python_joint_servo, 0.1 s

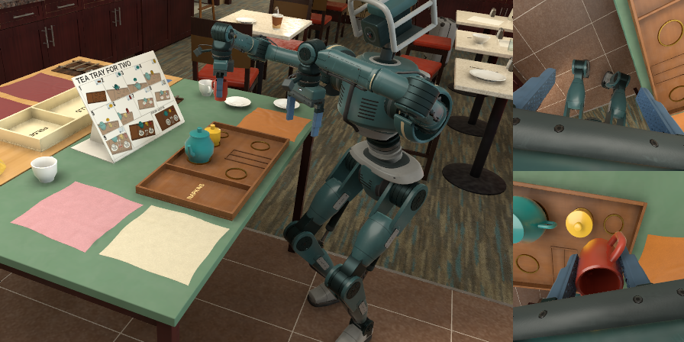R joints 88 68 -66 100 -86 112 -116, 429 -374 198, 0 1 -100, -51 -86 -1, 50. L joints 120 28 -94 99 -63 96 -109, 407 83 259, 0 0 -100, 0 -100 0, 110. Torso joints 333. Base. Camera 1222 1066 810, -49 -72 -49, -85 52 8
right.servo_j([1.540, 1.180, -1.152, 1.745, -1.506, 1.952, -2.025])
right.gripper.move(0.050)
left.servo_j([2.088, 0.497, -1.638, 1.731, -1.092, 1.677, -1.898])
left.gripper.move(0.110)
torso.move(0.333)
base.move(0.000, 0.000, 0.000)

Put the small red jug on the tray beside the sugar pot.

right.servo_j([1.541, 1.173, -1.153, 1.740, -1.508, 1.956, -2.023])
right.gripper.move(0.045)
left.servo_j([2.086, 0.501, -1.639, 1.730, -1.094, 1.676, -1.902])
base.move(-0.024, -0.004, -0.068)
